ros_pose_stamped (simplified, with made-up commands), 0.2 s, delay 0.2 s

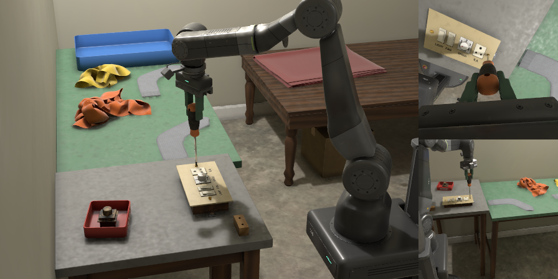R 456 -314 211, 0 0 -100, 47 -88 0, 31. Base. Camera 758 1290 960, -19 -87 -45, -98 22 -1
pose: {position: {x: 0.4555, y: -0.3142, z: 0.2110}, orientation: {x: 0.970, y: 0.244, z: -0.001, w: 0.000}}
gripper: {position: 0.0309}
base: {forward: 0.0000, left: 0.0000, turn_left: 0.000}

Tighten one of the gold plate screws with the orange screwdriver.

pose: {position: {x: 0.4544, y: -0.3164, z: 0.2084}, orientation: {x: 0.975, y: -0.222, z: -0.001, w: -0.003}}
gripper: {position: 0.0216}
base: {forward: 0.0000, left: 0.0001, turn_left: 0.000}
